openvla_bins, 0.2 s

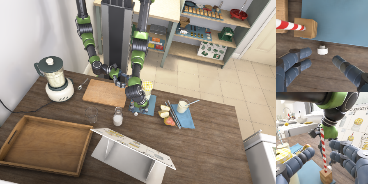R -76 -54 1093, 66 64 -40, -74 46 -49, 25, tips 0 -22 146, 12 21 147, -12 21 147. L -4 124 1119, -22 48 85, 96 28 9, 36, tips 0 27 145, 12 -27 147, -12 -26 147. Base. Camera 1010, 12 -62 -78

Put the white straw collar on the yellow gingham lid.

128 128 128 128 128 128 52 128 128 128 128 128 128 128 128 128 128 128 128 128 128 128 74 128 128 128 128 128 128 128 128 128 128 128 128
